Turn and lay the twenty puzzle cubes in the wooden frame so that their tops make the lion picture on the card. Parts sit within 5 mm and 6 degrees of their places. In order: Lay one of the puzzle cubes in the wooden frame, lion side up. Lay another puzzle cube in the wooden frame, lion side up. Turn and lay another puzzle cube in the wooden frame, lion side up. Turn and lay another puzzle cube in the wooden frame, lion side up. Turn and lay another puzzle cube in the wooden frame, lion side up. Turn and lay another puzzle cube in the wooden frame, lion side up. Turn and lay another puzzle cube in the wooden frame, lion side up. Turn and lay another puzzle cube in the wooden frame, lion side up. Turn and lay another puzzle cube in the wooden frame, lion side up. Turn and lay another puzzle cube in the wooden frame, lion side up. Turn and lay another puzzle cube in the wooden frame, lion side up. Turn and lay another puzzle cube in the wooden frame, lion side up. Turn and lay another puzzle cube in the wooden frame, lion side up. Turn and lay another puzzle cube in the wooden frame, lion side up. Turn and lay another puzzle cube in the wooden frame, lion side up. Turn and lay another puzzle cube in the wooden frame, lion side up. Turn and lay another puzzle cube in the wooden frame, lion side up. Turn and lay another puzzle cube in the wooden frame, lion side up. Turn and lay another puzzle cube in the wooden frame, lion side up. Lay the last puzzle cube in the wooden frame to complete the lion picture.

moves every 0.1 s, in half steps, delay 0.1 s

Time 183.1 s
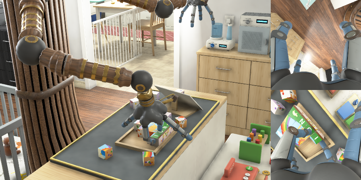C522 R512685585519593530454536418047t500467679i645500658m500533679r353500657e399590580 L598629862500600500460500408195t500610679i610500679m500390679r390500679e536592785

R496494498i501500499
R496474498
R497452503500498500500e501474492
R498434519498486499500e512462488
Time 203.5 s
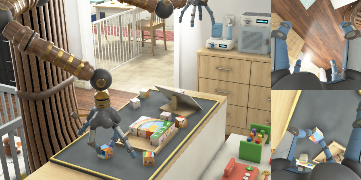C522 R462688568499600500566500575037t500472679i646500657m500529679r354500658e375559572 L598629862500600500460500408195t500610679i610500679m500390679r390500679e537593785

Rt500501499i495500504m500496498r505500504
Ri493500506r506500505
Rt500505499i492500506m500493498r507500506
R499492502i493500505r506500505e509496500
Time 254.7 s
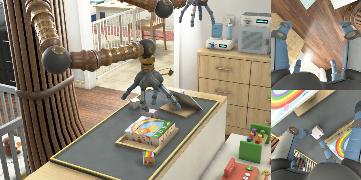C522 R509681649501600502451503413047t500467679i644500659m500534679r356500659e421602591 L598629862500600500460500408195t500610679i610500679m500390679r390500679e536592785

Rr499500499
hold
hold
hold
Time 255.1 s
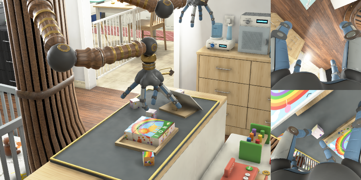C522 R509681650500600500451500413047t500466679i646500657m500533679r354500658e422602591 L598629862500600500460500408195t500610679i610500679m500390679r390500679e536592785

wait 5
R496500498
hold
hold
hold
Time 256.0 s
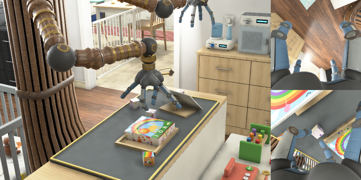C522 R509681649500600500451500413047t500466679i646500657m500533679r354500658e422602591 L598629862500600500460500408195t500610679i610500679m500390679r390500679e536592785

R496516498500498500500
R495532496
R495532496
R496524498t500503500m500498500
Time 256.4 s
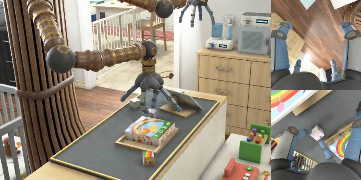C522 R509686649500600500452500412047t500466679i646500657m500533679r354500658e421604592 L598629862500600500460500408195t500610679i610500679m500390679r390500679e536592785

R498514499t500508500m500492500
R498506499t500507500m500495500
Rt500503498i497500503m500496498r503500503
Rt500502498i493500506m500496498r507500506
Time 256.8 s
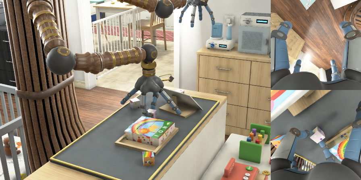C522 R509688649500600500452500412038t500472679i646500658m500529679r354500658e421605593 L598629862500600500460500408195t500610679i610500679m500390679r390500679e536592785

Rt500504498i493500506m500494498r508500506
Rr506500505
R498496499i495500503r506500504
R498480499i496500503r506500504e509488495
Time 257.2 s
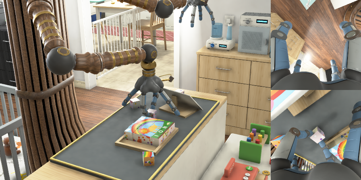C522 R509688649500600500452500412036t500472678i638500664m500528679r362500665e421605593 L598629862500600500460500408195t500610679i610500679m500390679r390500679e536592785

R495462498t500503499i495500503e509480491
R484442486i496500503r503500502e495472482
R472432470e475468473
R450438445e448468465
